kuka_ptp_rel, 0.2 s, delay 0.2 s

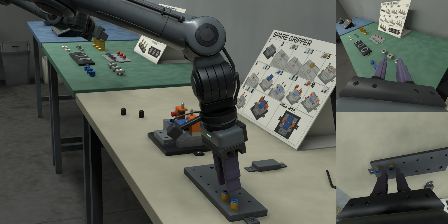R joints 92 65 -122 47 -55 23 81, 502 -698 55, 21 0 -98, 0 100 0, 26. L joints 48 76 -76 124 17 -95 -108, 496 476 190, 57 72 -38, 66 -69 -32, 29. Torso joints 437. Base. Camera 91 -1489 455, 32 90 -28, 94 -33 2

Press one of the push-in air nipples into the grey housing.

R: PTP_REL {A1 -0.96, A2 -0.20, A3 0.29, A4 -0.17, A5 0.71, A6 0.04, A7 0.33}
